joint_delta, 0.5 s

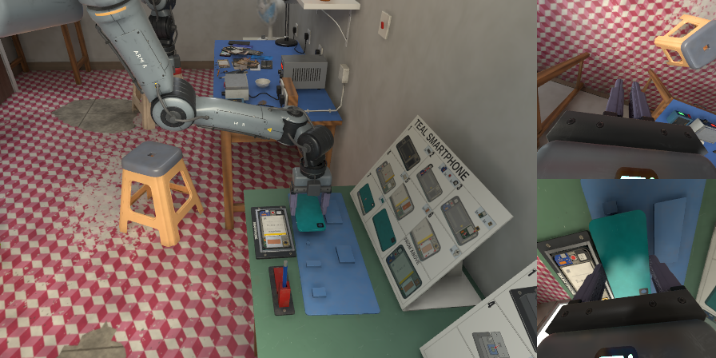R joints 16 2 48 68 48 -76 47, 343 -553 45, 0 0 -100, 62 -79 0, 74. L joints 74 18 -102 85 -72 -13 119, 455 70 191, -1 0 -100, 62 79 -1, 15. Torso joints 643. Base. Camera -405 -906 721, 68 44 -58, 56 -83 3

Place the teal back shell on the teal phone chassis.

R388400518676518472437497 L500500500500501500500500 B500500500
